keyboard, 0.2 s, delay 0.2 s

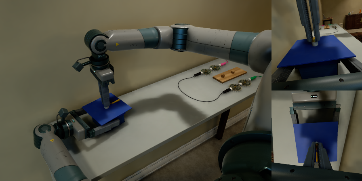R -140 530 682, 0 100 0, -49 0 87, 10. L -144 595 680, 74 21 64, 66 0 -75, 128. Base. Camera 640, -2 57 82, 100 3 0

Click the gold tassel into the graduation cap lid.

R> f1 x10 L> a8 r2 s6
